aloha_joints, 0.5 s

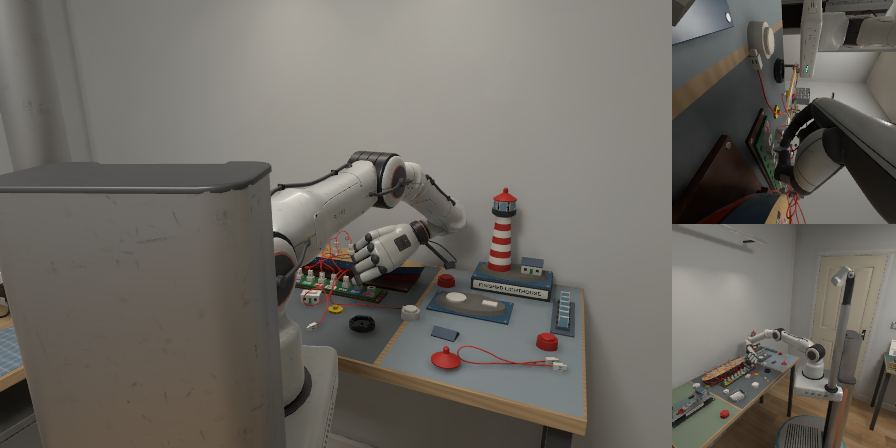R joints 28 74 45 -24 153 93, 641 -102 41, 25 77 -59, -91 39 12, 0, tips 23 54 154, 28 78 158, 9 64 88, -14 62 78, -31 60 71. Torso joints 554. Base. Camera -491 -192 534, 95 11 -29, 11 -99 -2
[0.486, 1.292, 0.790, -0.423, 2.678, 1.618, 0.00, 0.023, 0.054, 0.154, 0.028, 0.078, 0.158, 0.009, 0.064, 0.088, -0.014, 0.062, 0.078, -0.031, 0.060, 0.071, 0.554, 0.000, 0.000, 0.000]

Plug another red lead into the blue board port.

[0.486, 1.303, 0.777, -0.423, 2.674, 1.622, 0.00, 0.026, 0.070, 0.146, 0.029, 0.062, 0.147, 0.009, 0.064, 0.088, -0.014, 0.061, 0.079, -0.031, 0.060, 0.072, 0.554, 0.000, 0.000, 0.000]
